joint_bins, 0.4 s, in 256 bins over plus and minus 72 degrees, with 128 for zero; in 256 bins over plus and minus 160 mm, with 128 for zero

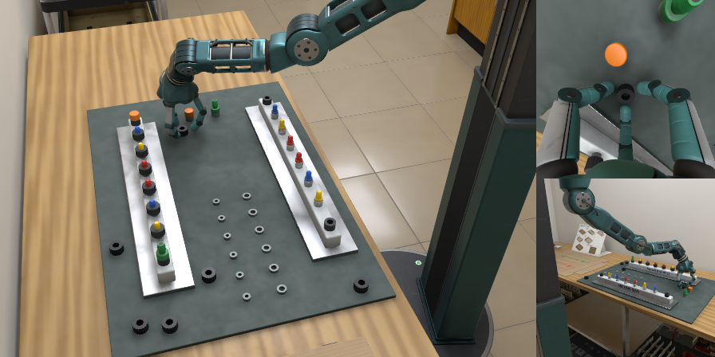R joints 6 46 39 -32 -60 -124, 650 -111 891, 0 0 -100, -61 79 0, 40, tips 0 -29 152, 25 14 152, -25 14 152. Torso joints 751. Base. Camera 468 1140 1804, -2 -75 -66, -100 3 0

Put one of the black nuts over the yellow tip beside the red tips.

128 129 125 127 130 129 70 128 128 128 128 128 128 128 128 128 128 128 128 128
